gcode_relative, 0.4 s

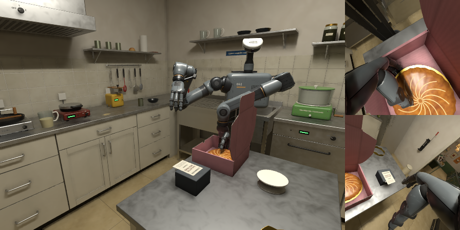R 499 -431 305, 0 0 -100, 100 0 0, 96, tips 17 -13 122, 29 106 123, 6 107 125, -18 107 121. L 462 -185 49, 57 -18 -80, 76 -26 60, 74, tips 17 -2 124, 28 -95 124, 6 -92 124, -17 -91 121. Base. Camera 1442 -299 512, -95 -17 -26, -18 98 -1

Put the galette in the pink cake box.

T2 G91 G1 X-1.9 Y0.4 Z-3.1 A1.4 B5.0 C0.0 S85.4
T2 M100 (thumb) -0.1 4.2 0.0
T2 M100 (index) 0.3 -4.5 -0.2
T2 M100 (middle) 0.0 -6.2 0.1
T2 M100 (ring) -0.4 -4.5 0.2
